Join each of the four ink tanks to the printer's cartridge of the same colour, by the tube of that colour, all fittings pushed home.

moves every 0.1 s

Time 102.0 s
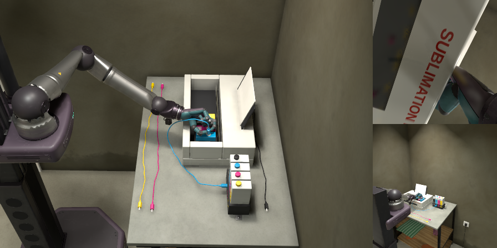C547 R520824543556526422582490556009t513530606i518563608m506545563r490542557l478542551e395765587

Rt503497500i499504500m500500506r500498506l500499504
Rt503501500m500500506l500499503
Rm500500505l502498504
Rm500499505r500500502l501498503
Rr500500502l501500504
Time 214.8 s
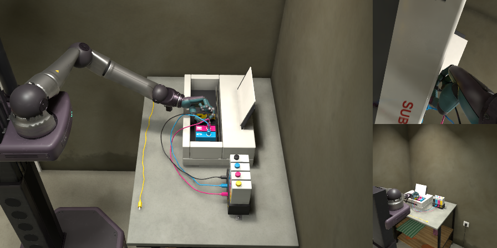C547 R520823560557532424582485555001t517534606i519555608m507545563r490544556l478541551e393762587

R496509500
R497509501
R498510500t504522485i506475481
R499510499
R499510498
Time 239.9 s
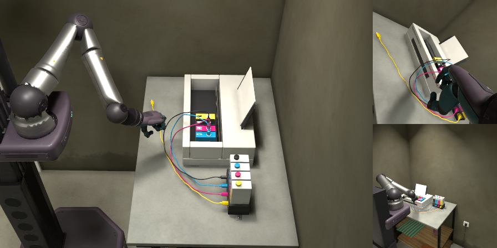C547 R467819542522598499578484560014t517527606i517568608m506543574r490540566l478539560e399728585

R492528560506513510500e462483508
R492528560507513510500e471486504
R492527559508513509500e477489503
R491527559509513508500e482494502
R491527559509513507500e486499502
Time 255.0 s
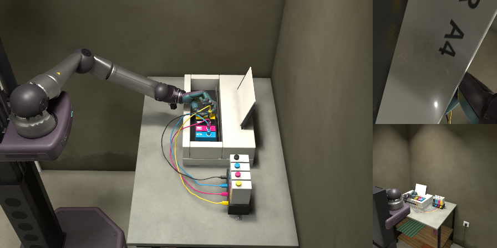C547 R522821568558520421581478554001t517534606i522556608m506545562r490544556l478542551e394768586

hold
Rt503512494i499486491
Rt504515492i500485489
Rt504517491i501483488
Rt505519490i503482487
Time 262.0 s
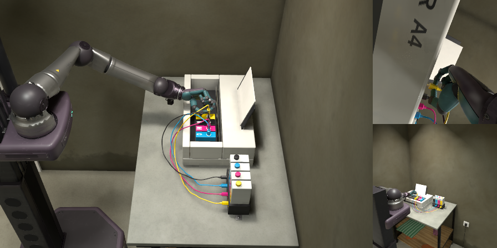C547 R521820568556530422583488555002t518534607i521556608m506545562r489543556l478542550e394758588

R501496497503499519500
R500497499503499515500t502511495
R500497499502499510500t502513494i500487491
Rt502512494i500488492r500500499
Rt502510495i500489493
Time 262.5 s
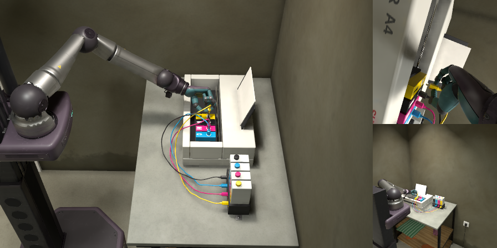C547 R521819568549543424583503556002t518534606i520556608m506545562r489543556l478542550e401742586

R499499498501500501500i502490494
hold
hold
R499499499i498489493
hold
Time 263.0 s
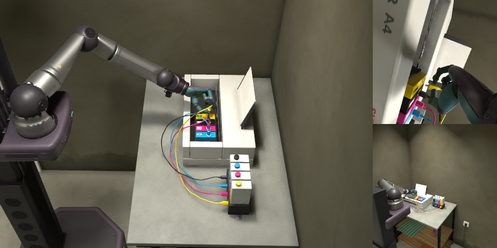C547 R521819568549544425583504556002t519534606i524555608m506545562r490543555l478542550e401742586

hold
hold
R499499499500500498500t503511495i496489492
R499499499500500497500
R500500499500500494500
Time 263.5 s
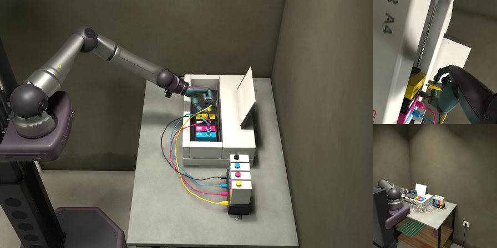C547 R521819568550543425583502556002t519534607i520556607m506545562r490543555l478542550e401743586

R501500499501500491500i500490494
R501501499501500489500
R501500499502500488500
R500500499501500491500
R500500499501500494500
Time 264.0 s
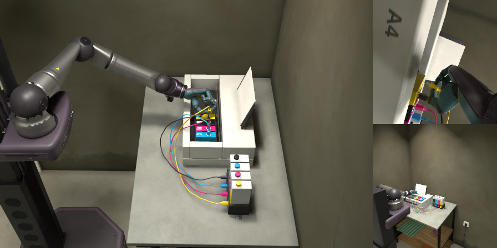C547 R522820568555537425582489556002t520534607i519556607m506545562r490543555l478542550e395756588

hold
R499499499500500498500
hold
hold
hold
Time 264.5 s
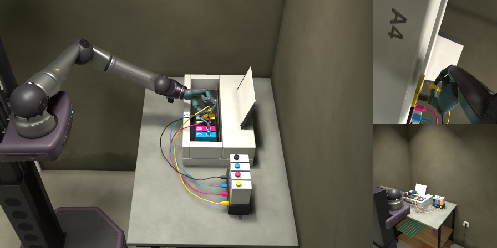C547 R522819568556535425582486556002t520534607i519556607m506545562r490543555l478542550e394758588

R496500498
R493501497
R492502496
R493502497
R495501498
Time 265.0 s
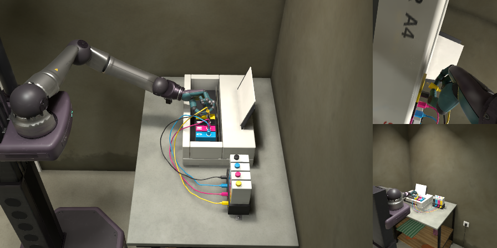C547 R520820567557535425582486556002t520534607i519556607m506545562r490543555l478542550e392759588

hold
R498500498
Rt500511495i502490495
hold
hold
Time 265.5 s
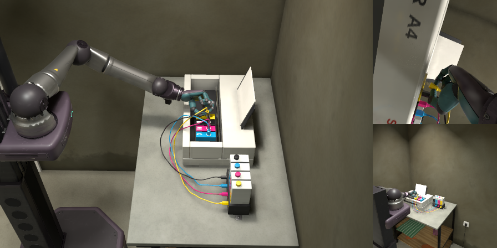C547 R520821567556535425582486556002t520534607i519556608m506545562r490543555l478542550e391759588

hold
R501499499
R502500499
R502500498
R501501498
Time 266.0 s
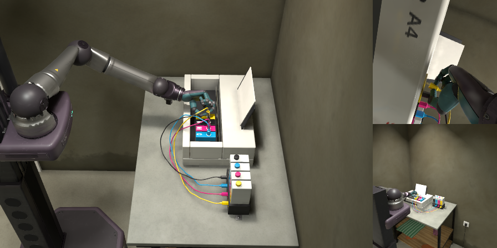C547 R521821567556535425582486555002t520534607i519556608m506545562r490543555l478542550e392760588

R500501499
R499501500
R498501500
hold
R498500499
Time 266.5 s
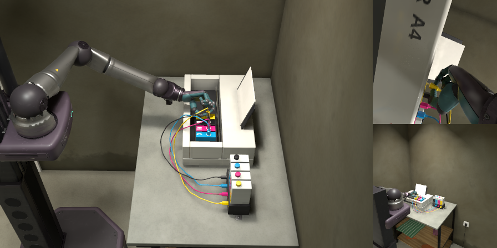C547 R521822567556535425582486556002t520534607i519556608m506545562r490543555l478542550e392760588

R499501499
hold
R499501499
Rt500513493i502487492
Rt500515491i502485490
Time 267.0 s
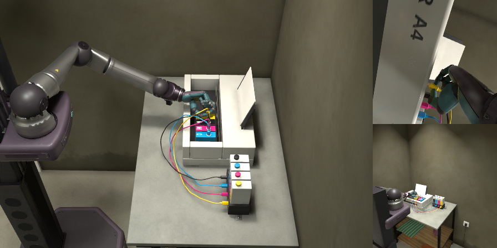C547 R521822567556535425582486556002t519534606i519556608m506545562r490543555l478542550e392760588

Rt501518490i503484489
Rt502519489i504482487
R499500498t502521488i504480486
Rt502522487i505479485
R499500499499500501500
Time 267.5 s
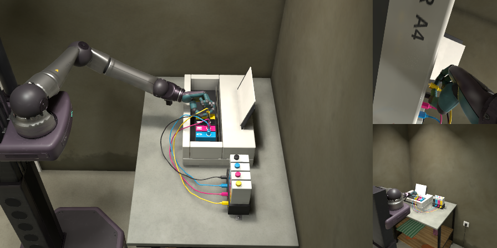C547 R521822567556535425582486556001t519535606i519556608m506545562r490543555l478542550e392760588

R500501500497500502500t502521487
R500501501495500502500
R500502501495500502500
R499502501495501502500
R499502501495501503500
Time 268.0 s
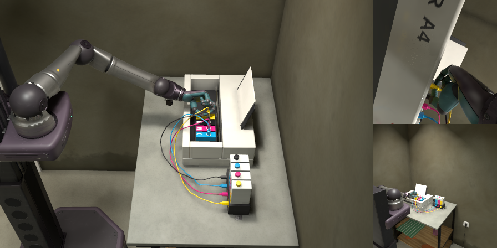C547 R521823568555531423583493556001t518535606i519556608m506545562r490543555l478542550e395758587

R499502500
R499502499497500502500
hold
hold
hold
R498503499502500497500t503522487i505478484
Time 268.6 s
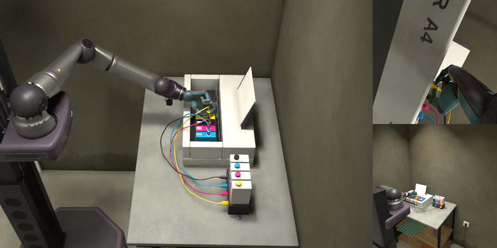C547 R521823568554530421583496556000t518535606i519556608m506545562r490543555l478542550e397756587

R497503498504500494500t503522486i505478483
R497504498504500494500
R498503497503500495500
R497504497
R496505498
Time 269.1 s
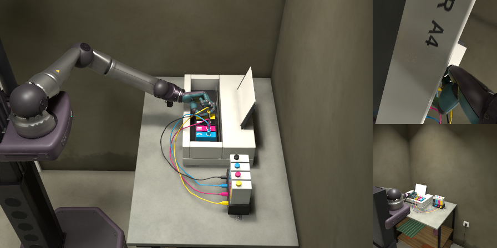C547 R521823567556530423582488555000t517536605i519556608m506545562r490543555l478542550e394762587

R496506499
R496507500
R497508500
R498509500
R499509500
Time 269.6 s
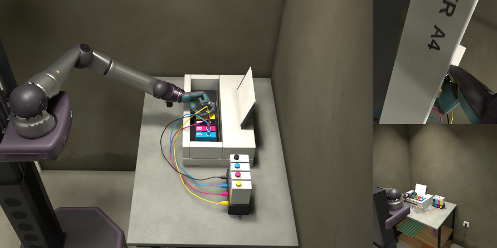C547 R520824568556529423582487555000t516536605i519557608m506545562r490543555l478542550e394762587

R499509499
R499508497
R499508496
R498506496
R497505496
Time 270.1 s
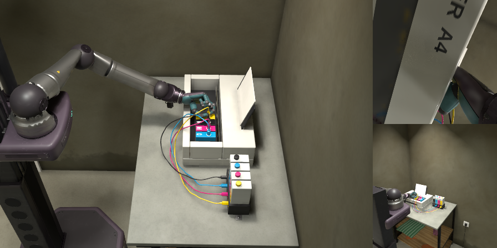C547 R521825568556529423582487555000t516536605i519557608m506545562r490543555l478542550e394763587

R497505497
R497505498t506521488i505477482
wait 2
R498501499497499505500t503511494i502487492
R499497499495499508500t499500500i500499500
R499497499496500507500t499498500i499501500
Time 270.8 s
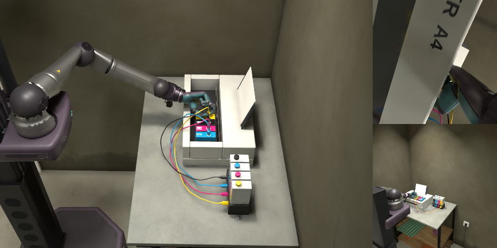C547 R521825568555530422583494556002t516535606i520558609m506545562r490543555l478542550e395760587

R499498499498500504500t499496501i498503500
R500498498499500501500t499492500i498509499m500499503r500499502l500499501
R499498498t500490501i498509499m500499506r501496504l500499503
Rt501495500r500499505l501498506
Rt502500501i500501500m500500506r500499504l501499504
